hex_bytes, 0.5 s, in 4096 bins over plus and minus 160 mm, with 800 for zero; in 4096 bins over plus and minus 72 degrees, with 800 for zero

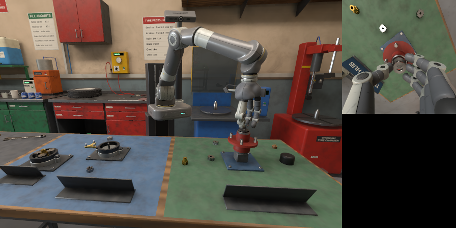R 318 220 655, 2 100 1, 70 -2 72, 31, tips 0 -26 175, 30 23 177, 0 28 178, -30 22 177. Base. Camera 1261, 0 26 96, 100 1 0

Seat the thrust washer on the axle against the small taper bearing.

8027F88DA7F97FF7FFE4F800800800800800800800800800800800800800800800
